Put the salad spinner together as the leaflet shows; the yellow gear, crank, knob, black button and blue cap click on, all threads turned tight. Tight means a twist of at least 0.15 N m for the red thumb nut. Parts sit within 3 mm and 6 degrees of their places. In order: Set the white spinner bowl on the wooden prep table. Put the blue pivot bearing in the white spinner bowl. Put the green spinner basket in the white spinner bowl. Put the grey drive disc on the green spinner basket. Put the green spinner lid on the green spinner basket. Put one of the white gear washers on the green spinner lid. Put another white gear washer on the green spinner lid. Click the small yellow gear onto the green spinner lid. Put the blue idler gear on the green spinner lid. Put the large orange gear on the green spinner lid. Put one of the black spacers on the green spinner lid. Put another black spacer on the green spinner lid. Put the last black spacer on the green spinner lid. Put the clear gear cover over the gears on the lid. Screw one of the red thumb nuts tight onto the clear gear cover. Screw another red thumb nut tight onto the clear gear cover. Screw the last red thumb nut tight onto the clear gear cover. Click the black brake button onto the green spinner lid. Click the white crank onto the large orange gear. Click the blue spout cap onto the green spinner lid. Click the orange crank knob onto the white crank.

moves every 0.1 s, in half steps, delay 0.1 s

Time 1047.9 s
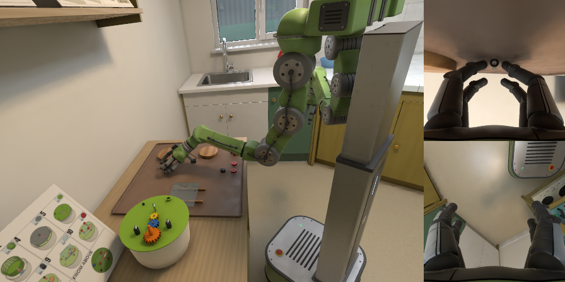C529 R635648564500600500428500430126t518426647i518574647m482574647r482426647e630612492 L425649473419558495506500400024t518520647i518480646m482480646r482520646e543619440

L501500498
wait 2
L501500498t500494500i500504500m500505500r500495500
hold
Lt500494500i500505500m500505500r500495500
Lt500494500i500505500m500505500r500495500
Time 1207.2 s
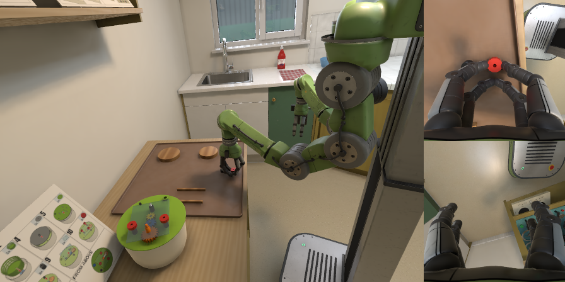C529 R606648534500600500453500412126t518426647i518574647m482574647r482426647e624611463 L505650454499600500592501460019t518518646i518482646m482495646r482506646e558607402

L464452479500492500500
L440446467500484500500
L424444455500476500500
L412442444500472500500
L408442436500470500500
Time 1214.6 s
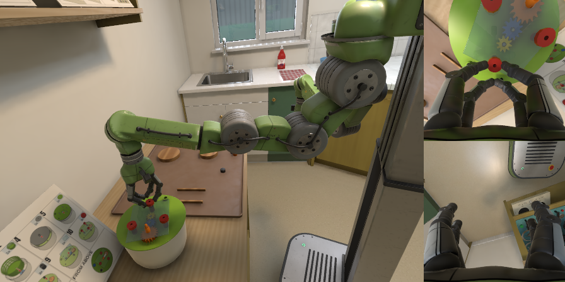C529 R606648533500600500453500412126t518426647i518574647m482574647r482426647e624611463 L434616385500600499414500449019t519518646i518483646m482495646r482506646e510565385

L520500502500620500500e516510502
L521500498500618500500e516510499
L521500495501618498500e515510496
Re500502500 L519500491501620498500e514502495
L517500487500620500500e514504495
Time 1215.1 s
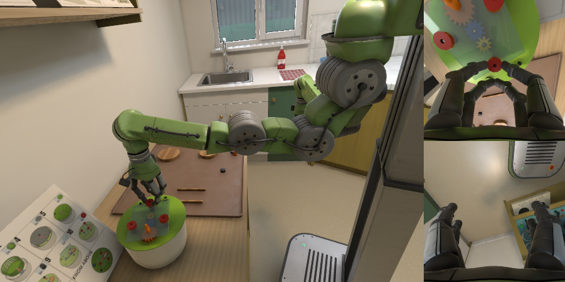C529 R606648533500600500453500412126t518426647i518574647m482574647r482426647e624611463 L439616385500600500414500551019t519518646i518482646m482495646r482506646e515566385

L513500485500620500500e510506493
Re500502500 L510500483500618500500t500489496i500515495m500514493r500486493e506502492
Re500504500 L506498485500604500500t500496499i500505499m500505498r500495498e503494492
L502498487500584500500t500501500i500499500m500499500r500501500e499500494
L501498491500550500500t500501500m500499500r500501500e495506496
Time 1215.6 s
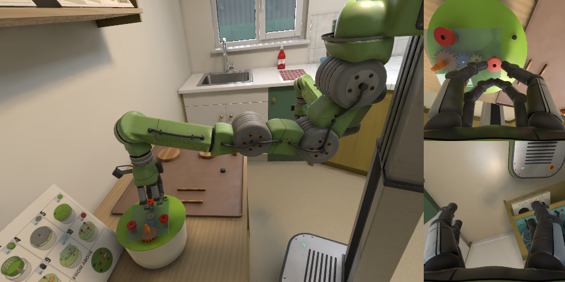C529 R606648533500600500453500412126t518426647i518574647m482574647r482426647e624612464 L441616382499600500497500600021t519518647i518481647m482495646r482507646e518567383

L502498497t500502500i500499500m500498500r500502500e497504498
Lt500502500i500499500r500502500
L503498500500500500500t500506500i500495500m500493500r500507500
Li500494500m500487500r500513500
Lt500502500i500496500m500486500
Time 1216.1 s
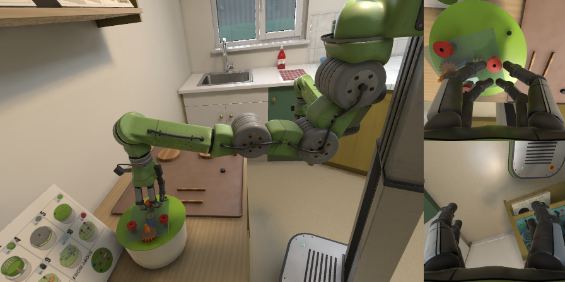C529 R606648533500600500453500412126t518426647i518574647m482574647r482426647e624612464 L441616381499600500512500599030t519523647i518477647m482490646r482512646e517567383

Lt500498500i500500499
L494498501i500503500
L486498502r500502500
L480496503
L480498503500496500500t500497500i500502500m500502500r500498500
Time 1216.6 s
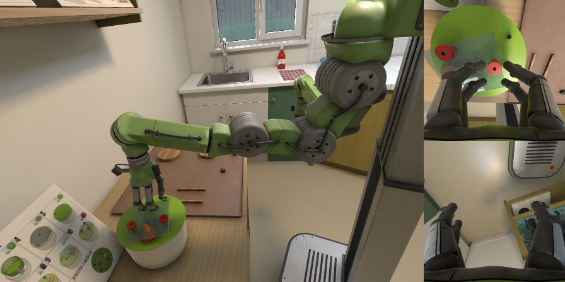C529 R606648533500600500453500412126t518426647i518574647m482574647r482426647e624612464 L439616381500600500511500599029t519523647i518477647m482478646r482522646e516567383

L489498502500468500500t500495500i500505500m500504500r500496500
L497498500500436500500t500495500i500505500m500504500
L503498500499408502500t500496500i500505500m500504500r500496500
L503498500499392502500t500498500m500502500r500499500
L504498501500384500500t500494498i500509497m500508498r500492498
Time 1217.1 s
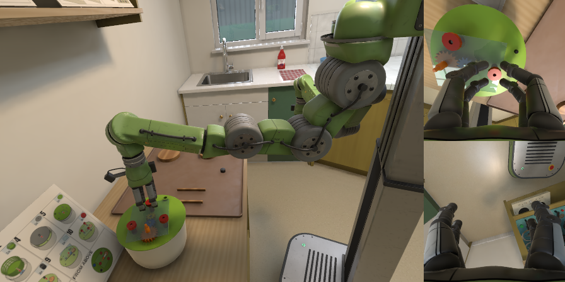C529 R606648533500600500453500412126t518426647i518574647m482574647r482426647e624612464 L436616381500600500462500593018t519517647i518483647m482482646r482518646e512567383

L503498500500380500500t500499500i500502500m500501500r500499500
L503500500500382500500t500495498i500507497m500507498r500493498
L502500501500382500500t500502501i500497501m500498501r500501501
L502498501500380500500
L503496500500382500500
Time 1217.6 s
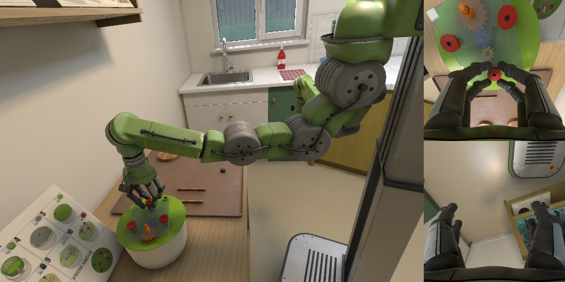C529 R606648533500600500453500412126t518426647i518574647m482574647r482426647e624612464 L436616381500600500401500512010t519513646i518488645m482487646r482513645e511573383

L503498500500382500500
L503498500500382500500e493510500
L502498501500382500500e497500500
L503498500500382500500e500496500
L504498501500382500500e500498500
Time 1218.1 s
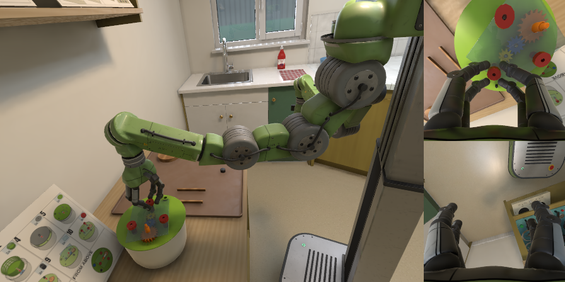C529 R606648533500600500453500412126t518426647i518574647m482574647r482426647e624612464 L436616381500600500441500419014t519515647i518485646m482484646r482515646e510576383

L504498501500380500500
Re499502502 L502496501500382500500e497498500
L503498500500382500500e500494500
L503498500500380500500e500498500
L503500500500380500500e498504499
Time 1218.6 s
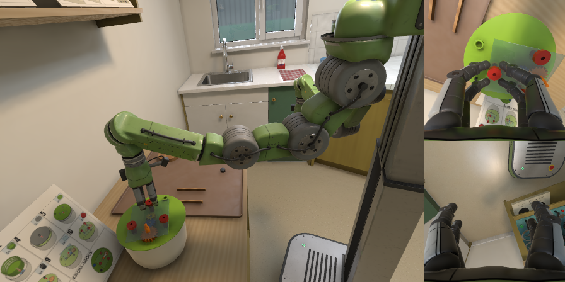C529 R606648533500600500453500412126t518426647i518574647m482574647r482426647e624612464 L437616381501600500543500410014t519515647i518485646m482484646r482515646e510576383

L503498500500382500500e498502499
L503498500500382500500t500497500i500502500m500502500r500498500e498504499
L503498500500380500500t500495500i500504500m500504500r500496500e498502499
L503498500500384500500t500495500i500504500m500505500e500500500
L503498500502398501500t500495500i500504500m500505500r500496500e501502498
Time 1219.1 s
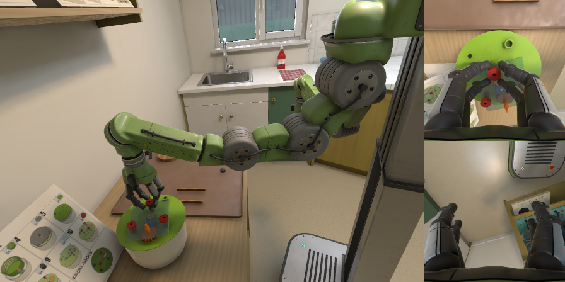C529 R606648533500600500453500412126t518426647i518574647m482574647r482426647e624612464 L436616381501600500600499494008t519512647i518487646m482487646r482513646e510577383

L504498501499416502500t500495500i500504500m500505500r500496500
L503498500499450502500t500495500i500504500m500505500r500496500
L502496501500482500500t500496500i500505500m500505500r500496500
Li500505500m500504500r500496500
L503498500t500496498i500504498m500504498r500496498
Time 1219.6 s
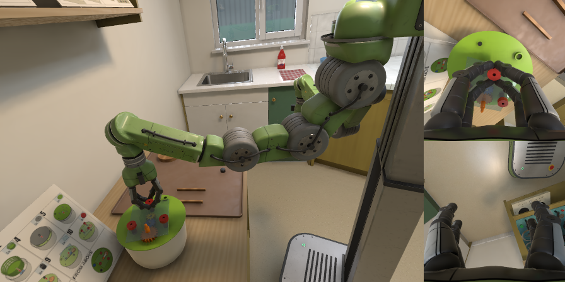C529 R606648533500600500453500412126t518426647i518574647m482574647r482426647e624612464 L436616381500600500591500542000t519506647i518492647m482493647r482508647e510577383

Lt500491496i500511495m500511495r500489495
Lt500486493i500517491m500517491r500483491
L503498500500518500500t500489495i500514493m500515493r500486494
L503498500500548500500
L503498500500578500500t499489495i500515493m500515493r500486494
L502496501502602501500t499491495i500514493m500514493r500486493
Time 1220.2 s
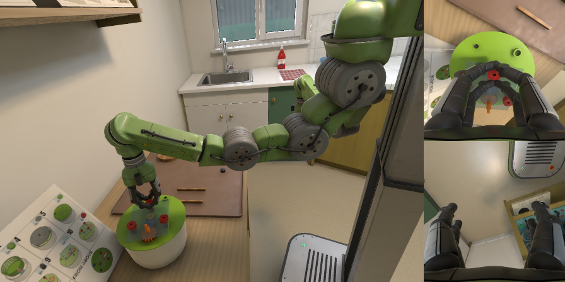C529 R606648533500600500453500412126t518426647i518574647m482574647r482426647e624612464 L436616381500600500598500521000t519502646i518495645m482497645r482504645e510577383

Re499502502 L502498501502616501500t499490494i500517491m500515491r500484491e506476502
L503498500500620500500t499488494i500518491m500516491r500482490
L504496501499620502500t499489494
L504496501500618500500
L502496501500620500500t499490495i500517491m500514493r500483491
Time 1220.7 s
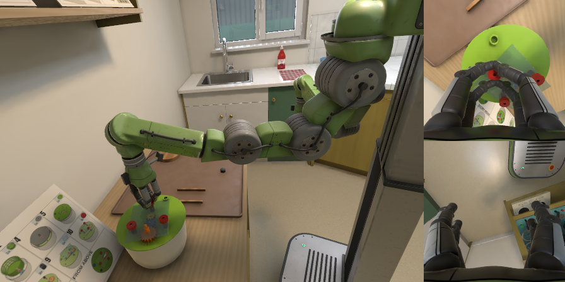C529 R606648533500600500453500412126t518426647i518574647m482574647r482426647e624612464 L437616381500600500568500427000t519501645i518495646m482498645r482505646e511572383

L502498501500620500500t499489494i500519490m500516492r500482490
L503498500500620500500r500481490
L503498500500620500500
L503498500500620500500
L503498500500620500500t499489494m500516491e502492501
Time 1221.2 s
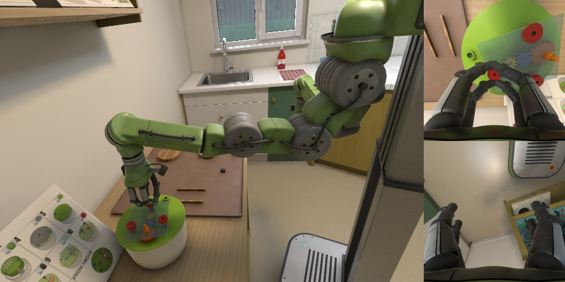C529 R606648533500600500453500412126t518426647i518574647m482574647r482426647e624612464 L436616381501600500468500405000t519501645i518494647m482499645r482505646e512566383

L503498500500620500500
L502498501502620501500e502502501
L502496501502620501500e500508500
L503498500499620502500
L503498500499620502500i500520489e502500501
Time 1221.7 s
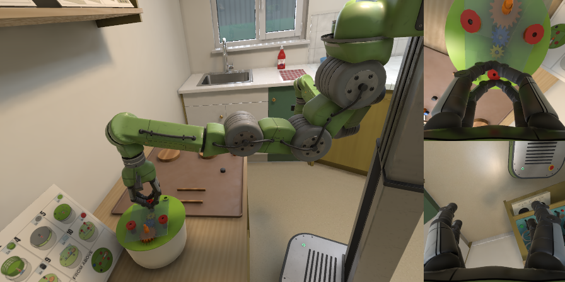C529 R606648533500600500453500412126t518426647i518574647m482574647r482426647e624613464 L436616381500600500401500483000t519500645i518494647m482499645r482506646e512565383

L504498501500620500500e500502500
L503498500500620500500
L503498500500620500500e500500500
Re501492496 L503496500500620500500e500508500
L503498500500620500500
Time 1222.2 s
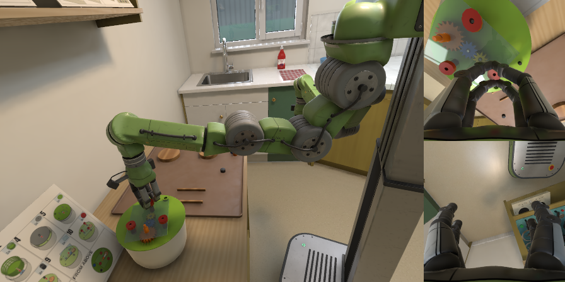C529 R606648533500600500453500412126t518426647i518574647m482574647r482426647e624613464 L437616381500600500438500579000t519500645i518493647m482499645r482506647e513565383

L502498501500612500500t499492496i500518491m500513493r500483491e500500500
L502498501500596500500t499501499i500508495m500502497r500493495
L502496501500568500500t499512501i500496499m500490501r500505499
L503496500502534501500t499515502i500491500m500486502r500509500
Lt499515502i500488501m500485503r500512502
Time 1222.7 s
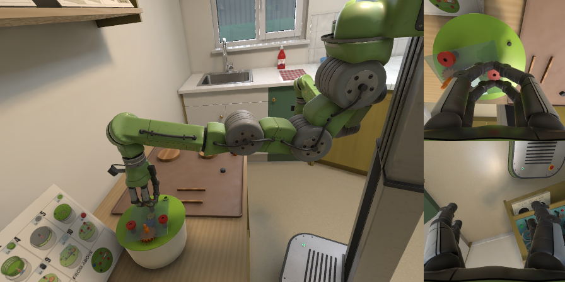C529 R606648533500600500453500412126t518426647i518574647m482574647r482426647e624612463 L436616381500600500515500599000t519506645i518493645m482495644r482507645e513565383

Lt500508501i500492501m500488502
Lt500502501i500497501m500495501r500503501
L502498501500482500500t500499500m500499500
L502498501500452500500i500501500m500502500r500499500
L502498501500420500500
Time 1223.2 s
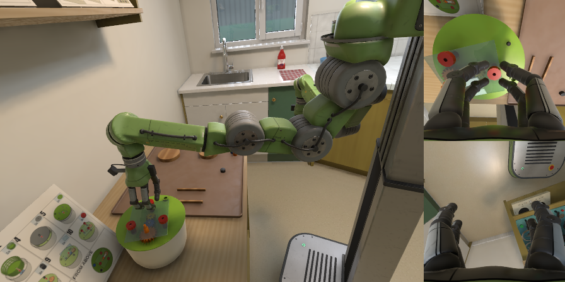C529 R606648533500600500453500412126t518426647i518574647m482574647r482426647e624612463 L436616381500600500508500600017t518516647i518484647m482483647r482516647e513565383

L503500500500398500500
L504500501500386500500
L504498501500382500500
L503498500500382500500
L503498500500380500500
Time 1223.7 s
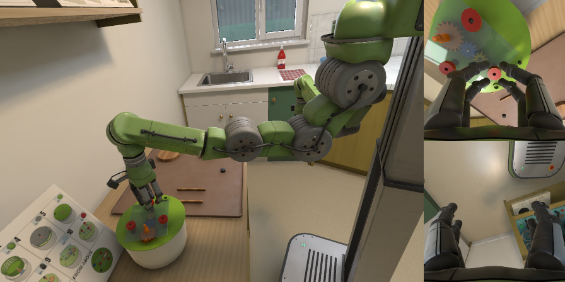C529 R606648533500600500453500412126t518426647i518574647m482574647r482426647e624612463 L437616381499600500423500564015t518516647i518484647m482484647r482516647e512570383

L503498500500382500500
L502498501500382500500
L502498501500382500500
L503498500500380500500
L503498500501380498500e493506500
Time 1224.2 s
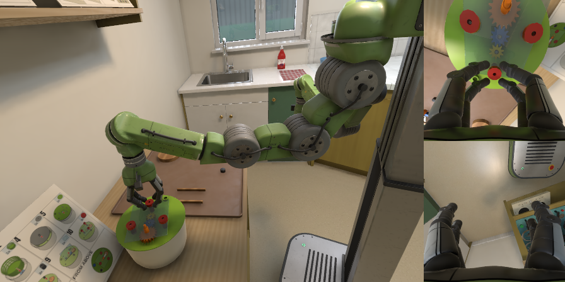C529 R606648533500600500453500412126t518426647i518574647m482574647r482426647e624612463 L436616381500600500407500464015t518516647i518484647m482484647r482516647e511575383

L503498500501380498500e494500498
L503498500500382500500e496498499
L503498500500382500500e498498499
L503498500500382500500e498498499
L503498500500382500500e496500499
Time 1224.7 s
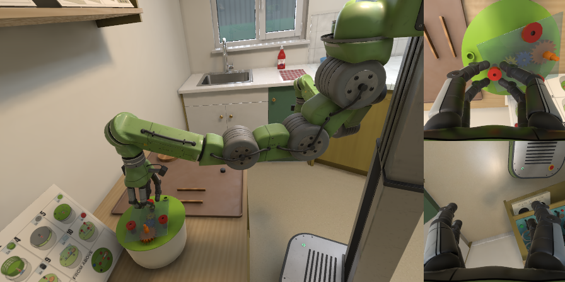C529 R606648533500600500453500412126t518426647i518574647m482574647r482426647e624612463 L437616381501600500487500401015t518516647i518484647m482484647r482516647e510576383

L502498501500380500500e497500500
L502498501500380500500e498498499
L503498500500382500500e498500499
L503498500500382500500e498504499
L503498500500380500500t500495500i500505500m500506500r500494500e498502499
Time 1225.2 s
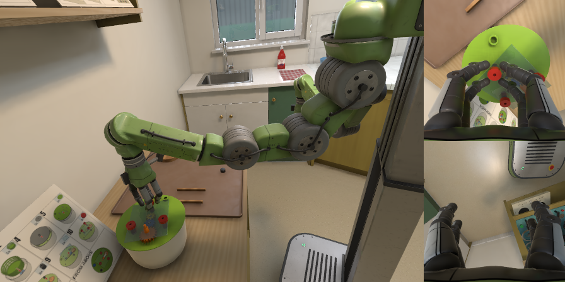C529 R606648533500600500453500412126t518426647i518574647m482574647r482426647e624612464 L436616381500600501580500440015t518516647i518484647m482484647r482516647e510576383

L504498501500380500500e500502500
L504498501500390500500t500495500i500505500m500506500r500494500e500500500
L503498500500404500500t500495500i500506500m500506500r500494500
L503498500500432500500t500495500i500505500m500506500r500494500
L503498500500468500500t500495500i500506500
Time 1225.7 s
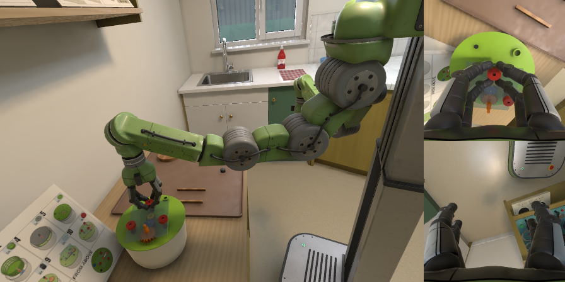C529 R606648533500600500453500412126t518426647i518574647m482574647r482426647e624612464 L436616381500600501595500531002t518509647i518491647m482491647r482508647e510577383

L502498501499492502500t500497499i500505498m500506497r500495498
Lt500492496i500512494m500513493r500488494
Lt500488493i500518490m500520489r500481489
Lt500485493i500520490m500522489r500479489
hold
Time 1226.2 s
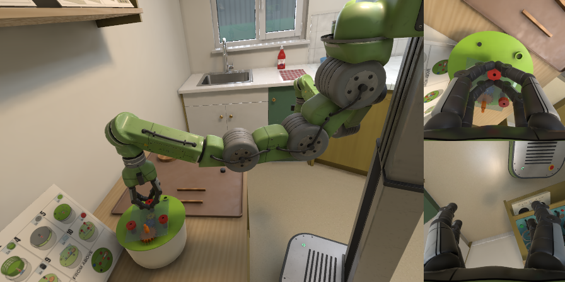C529 R606648533500600500453500412126t518426647i518574647m482574647r482426647e624612464 L436616381500600500592500539000t519506646i518495646m482494646r482505646e510578383

L504496501500504500500
L504496501500528500500
L503498500500560500500
Re499502502 L503498500500590500500i500519490e503478500
L503496500500610500500
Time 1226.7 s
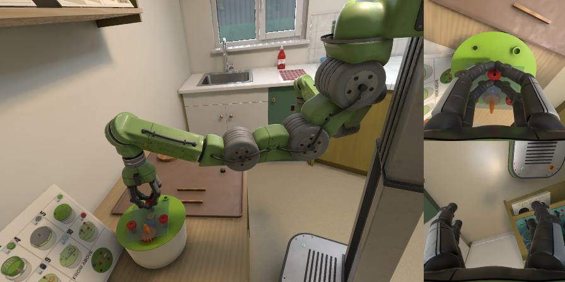C529 R606648533500600500453500412126t518426647i518574647m482574647r482426647e624612463 L436616381500600500599500511000t519503646i518497645m482497646r482503645e510577383

L503496500500618500500
L503498500500618500500r500481490
L502496501500620500500
L502496501500620500500
L503496500500620500500r500481490
